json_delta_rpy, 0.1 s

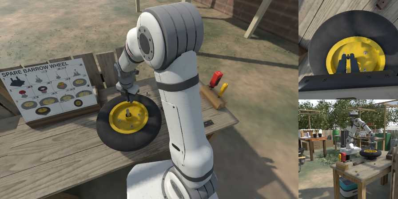R 498 188 191, 1 -1 -100, -53 -85 0, 10. Base. Head -7 49. Camera 1 141 757, 65 -8 -75, -13 -99 0

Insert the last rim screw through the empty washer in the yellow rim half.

{"arm": {"position": {"x": -1.6, "y": 5.4, "z": -9.7}, "grip": 0.07}}
